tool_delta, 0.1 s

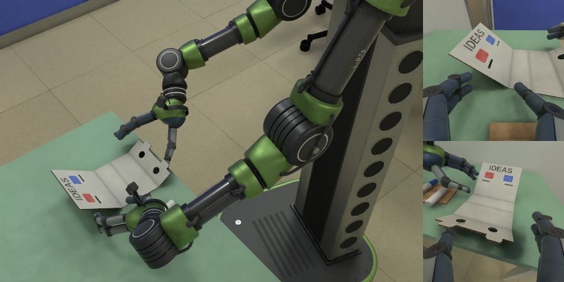R -170 1015 914, -57 42 -70, -81 -16 56, 126, tips 0 -75 146, 12 74 147, -12 74 147. L -215 1012 722, -69 52 50, 65 15 74, 72, tips 0 45 145, 12 -44 147, -12 -44 146. Base. Camera 1047, 0 73 68, 100 0 0

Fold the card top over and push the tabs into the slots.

R500500500t500500500 L499499530500500500499t500499501i500500500m500500500 B500500500
